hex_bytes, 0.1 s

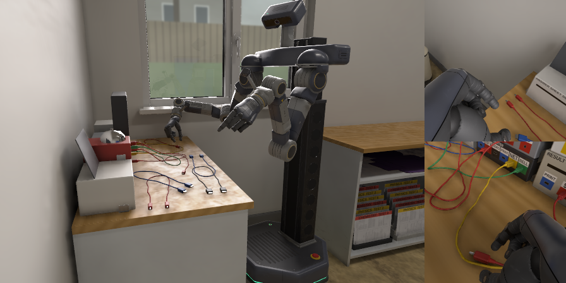R -199 371 1596, 34 88 -32, -68 0 -73, 17, tips 15 24 125, 15 70 126, 6 43 74, -10 40 66, -21 39 60. L 34 180 957, -71 68 16, 22 1 98, 18, tips 15 -24 124, 15 -71 125, 6 -43 74, -10 -40 66, -21 -39 60. Base. Camera 1175, 0 23 97, 100 0 0

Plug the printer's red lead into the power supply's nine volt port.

81282D850800800800D658018188008017EA800800800800800800800800800800800800800800800800CE5800800800800800800800800800800800800800800800800800800
